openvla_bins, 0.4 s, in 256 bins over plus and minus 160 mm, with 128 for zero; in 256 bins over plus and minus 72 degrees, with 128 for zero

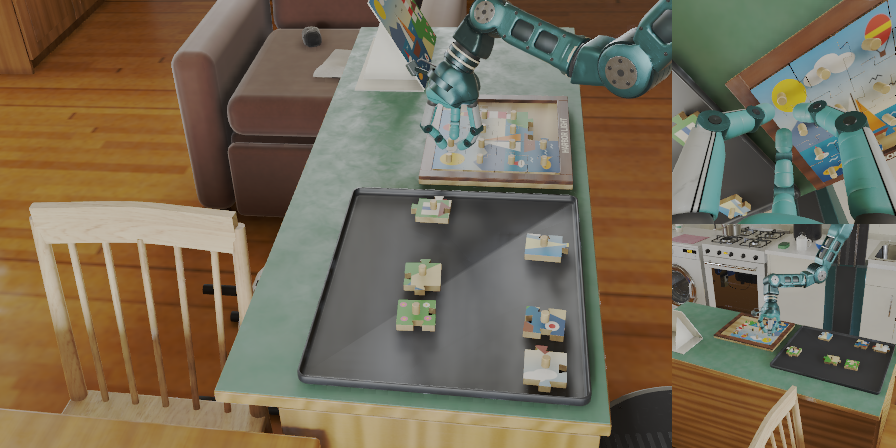R 216 -157 1604, 8 76 65, 95 -26 19, 23, tips 0 -20 152, 17 10 152, -17 10 152. Base. Camera 879, -7 -82 -57

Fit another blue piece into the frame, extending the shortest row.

102 185 48 128 120 124 38 128 128 128 128 128 128 128 128 128 128 128 128
